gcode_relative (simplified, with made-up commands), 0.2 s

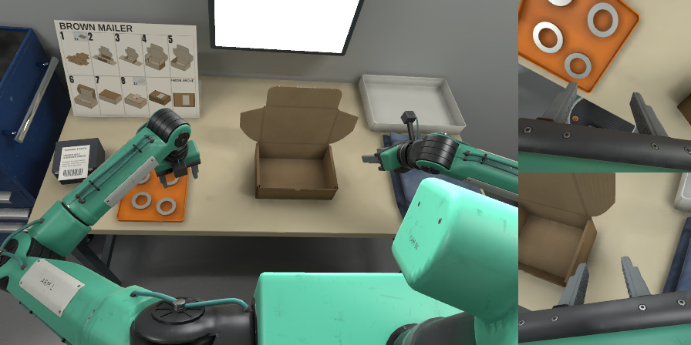R 590 -200 980, 54 28 -79, 46 -89 0, 45. L 527 331 933, 2 0 -100, 39 -92 0, 72. Base. Camera 36 192 1733, 54 -8 -84, -2 -100 8

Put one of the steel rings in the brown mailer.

T1 G91 G1 X0.0 Y0.0 Z0.0 A-0.2 B0.1 C0.0 S44.6
T2 G91 G1 X-18.1 Y30.5 Z-18.2 A0.0 B0.0 C0.7 S71.6
